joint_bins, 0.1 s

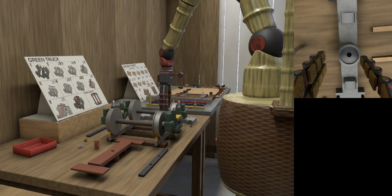R joints 32 22 34 89 1 35 -31, 509 -298 88, 0 2 -100, -4 -100 -2, 68. Torso joints 259. Base. Camera 62 1103 364, 37 -92 -16, -93 -37 -1

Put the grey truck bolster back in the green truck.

128 128 128 128 128 128 128 132 128 128 128 128
